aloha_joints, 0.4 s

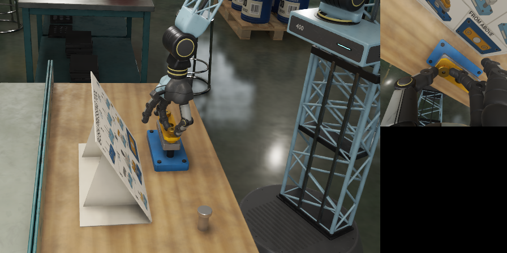R joints -6 52 -8 101 13 28 69, 727 7 133, 0 0 -100, 19 -98 0, 23, tips 0 -24 176, 30 95 176, 0 22 178, -30 105 172. Torso joints 701. Camera 1528 1165 928, -52 -70 -49, -83 56 9
[-0.108, 0.899, -0.133, 1.770, 0.235, 0.486, 1.197, 0.15, 0.000, -0.024, 0.176, 0.030, 0.095, 0.176, 0.000, 0.022, 0.178, -0.030, 0.105, 0.172, 0.701]

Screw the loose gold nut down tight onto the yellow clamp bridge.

[-0.068, 0.895, -0.079, 1.769, 0.142, 0.482, 1.018, 0.17, 0.000, -0.026, 0.176, 0.030, 0.095, 0.176, 0.000, 0.023, 0.178, -0.030, 0.105, 0.172, 0.701]
